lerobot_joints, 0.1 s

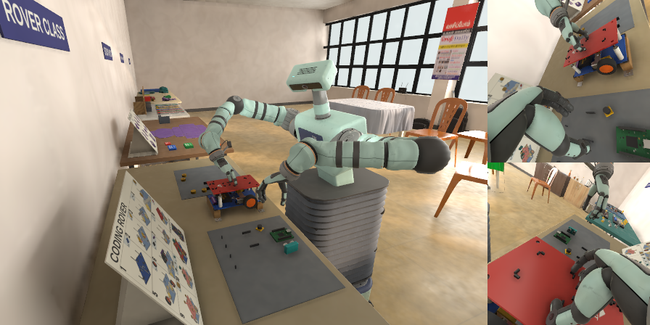R joints 120 42 -111 81 -34 61 106, 512 2 105, -32 0 -95, -2 100 0, 33, tips 16 10 93, 14 73 93, 6 38 53. L joints 54 104 -34 127 119 -55 13, 462 273 152, 0 0 -100, -71 70 0, 50, tips 12 -8 105, 20 -70 105, 5 -71 106. Torso joints 137. Base. Camera 793 930 560, -31 -88 -35, -94 34 -1
{"right_j1.pos": 120.4, "right_j2.pos": 42.3, "right_j3.pos": -111.1, "right_j4.pos": 81.3, "right_j5.pos": -33.9, "right_j6.pos": 61.0, "right_j7.pos": 106.2, "right_grip.pos": 42, "right_thumb_x.pos": 15.7, "right_thumb_y.pos": 9.6, "right_thumb_z.pos": 93.4, "right_index_x.pos": 13.8, "right_index_y.pos": 73.2, "right_index_z.pos": 93.2, "right_middle_x.pos": 5.8, "right_middle_y.pos": 38.1, "right_middle_z.pos": 52.8, "left_j1.pos": 54.4, "left_j2.pos": 104.4, "left_j3.pos": -33.9, "left_j4.pos": 126.9, "left_j5.pos": 118.9, "left_j6.pos": -55.1, "left_j7.pos": 12.8, "left_grip.pos": 62, "left_thumb_x.pos": 12.4, "left_thumb_y.pos": -8.2, "left_thumb_z.pos": 104.8, "left_index_x.pos": 19.7, "left_index_y.pos": -70.3, "left_index_z.pos": 105.3, "left_middle_x.pos": 5.3, "left_middle_y.pos": -70.6, "left_middle_z.pos": 105.8, "t1.pos": 136.6, "forward.pos": 0.0, "left.pos": 0.0, "turn_left.pos": 0.0}

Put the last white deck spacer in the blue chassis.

{"right_j1.pos": 120.1, "right_j2.pos": 41.9, "right_j3.pos": -111.1, "right_j4.pos": 80.9, "right_j5.pos": -33.9, "right_j6.pos": 60.8, "right_j7.pos": 106.1, "right_grip.pos": 23, "right_thumb_x.pos": 14.6, "right_thumb_y.pos": 27.9, "right_thumb_z.pos": 87.3, "right_index_x.pos": 15.4, "right_index_y.pos": 50.3, "right_index_z.pos": 85.4, "right_middle_x.pos": 5.7, "right_middle_y.pos": 38.1, "right_middle_z.pos": 52.7, "left_j1.pos": 54.4, "left_j2.pos": 104.4, "left_j3.pos": -33.9, "left_j4.pos": 126.9, "left_j5.pos": 118.9, "left_j6.pos": -55.1, "left_j7.pos": 12.8, "left_grip.pos": 62, "left_thumb_x.pos": 12.5, "left_thumb_y.pos": -8.6, "left_thumb_z.pos": 104.8, "left_index_x.pos": 19.7, "left_index_y.pos": -70.0, "left_index_z.pos": 105.3, "left_middle_x.pos": 5.2, "left_middle_y.pos": -70.6, "left_middle_z.pos": 105.8, "t1.pos": 136.7, "forward.pos": 0.0, "left.pos": -0.1, "turn_left.pos": 0.0}
